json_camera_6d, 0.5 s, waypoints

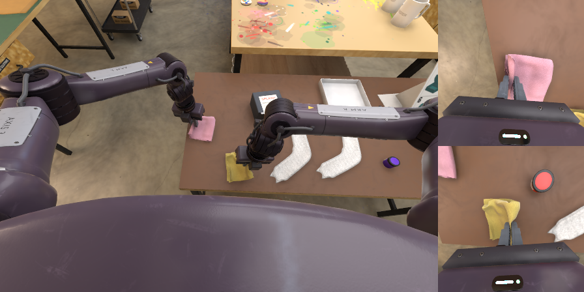R 101 62 649, -10 35 93, 99 1 11, 3. L -106 -95 757, 9 41 91, 97 18 -17, 10. Base. Camera 658, 0 -45 -89
{"right": {"position": [0.101, 0.062, 0.649], "rotation": [-0.030, -0.936, 0.350, 0.994, 0.008, 0.106], "gripper": 0.003}, "left": {"position": [-0.106, -0.095, 0.757], "rotation": [0.232, -0.895, 0.381, 0.969, 0.178, -0.173], "gripper": 0.010}, "base": [0.000, 0.000, 0.000]}

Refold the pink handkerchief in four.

{"right": {"position": [0.101, 0.062, 0.649], "rotation": [-0.030, -0.936, 0.350, 0.994, 0.008, 0.107], "gripper": 0.003}, "left": {"position": [-0.108, -0.094, 0.761], "rotation": [0.233, -0.894, 0.383, 0.969, 0.179, -0.173], "gripper": 0.022}, "base": [0.000, 0.000, 0.000]}
